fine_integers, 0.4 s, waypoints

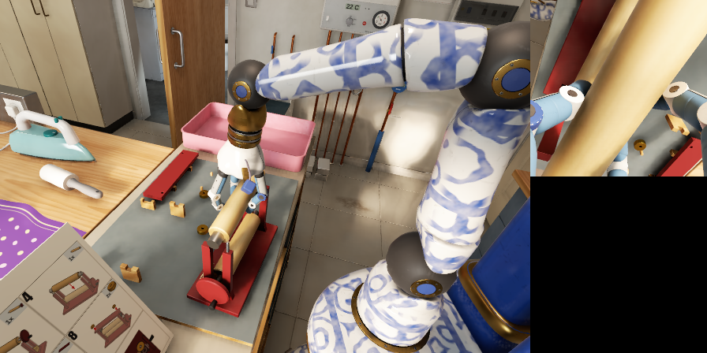R 389 -155 199, 8 -2 -100, 92 -38 8, 43, tips 0 -30 150, 24 16 147, -26 13 147. Base. Camera 390 320 621, -9 -80 -60, -100 6 8
38909,-15508,19897,25600,17102,754,4286,0,-3038,14999,2397,1571,14667,-2598,1344,14685,0,0,0

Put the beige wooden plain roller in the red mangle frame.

39071,-15019,18584,25599,17174,803,2810,0,-1041,14366,1986,-70,14210,-2259,-27,14314,-1,-1,0
